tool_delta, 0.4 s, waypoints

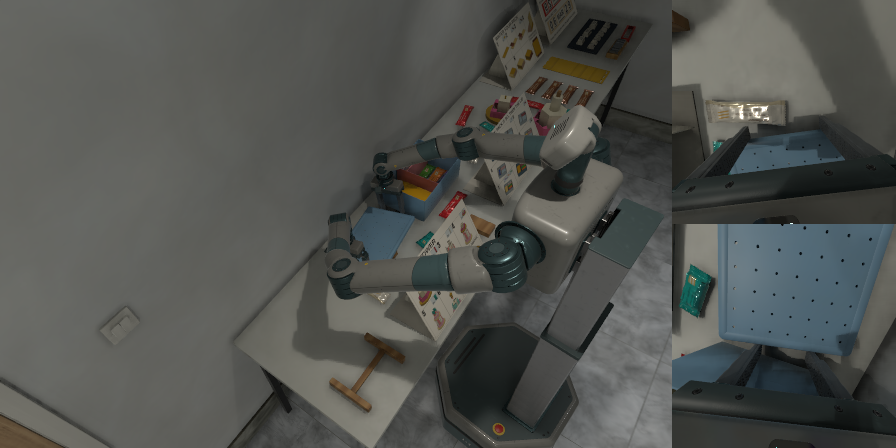R 87 1535 1353, 14 99 -8, -86 16 48, 80. L -89 1526 1043, 11 99 -12, -86 16 48, 128. Base. Camera 1560, -8 76 64, 99 10 0

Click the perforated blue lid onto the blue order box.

R519497481498503500500 L489499482499497501501 B500500500
